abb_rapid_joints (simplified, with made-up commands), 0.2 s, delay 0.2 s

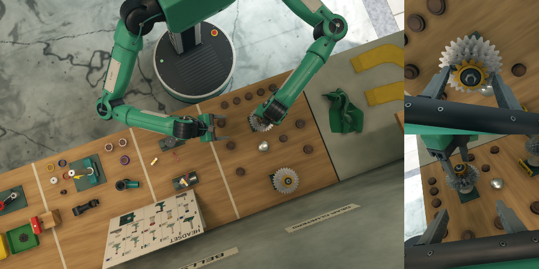R joints 37 46 -33 115 -97 63 -23, 576 -143 205, 30 75 -59, 93 -38 0, 77. L joints 84 21 -90 87 -96 88 -167, 620 41 136, 0 0 -100, 81 59 0, 69. Torso joints 666. Base. Camera 652 -293 1457, -8 4 -100, 48 88 0
T_ROB_R: MoveAbsJ [37.0,46.0,-33.4,115.2,-97.5,63.4,-22.7], v10, fine, tool0;
T_ROB_R: g_MoveTo 77.5;
T_ROB_L: MoveAbsJ [83.5,20.7,-89.6,87.0,-96.2,87.8,-167.4], v10, fine, tool0;
T_ROB_L: g_MoveTo 69.3;
Set_torso [666.3];
Set_base [0.0,0.0,0.0];

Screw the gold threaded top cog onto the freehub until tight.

T_ROB_L: MoveAbsJ [83.2,20.5,-89.1,87.0,-96.7,88.5,-147.6], v10, fine, tool0;
Set_base [0.0,-0.1,0.0];
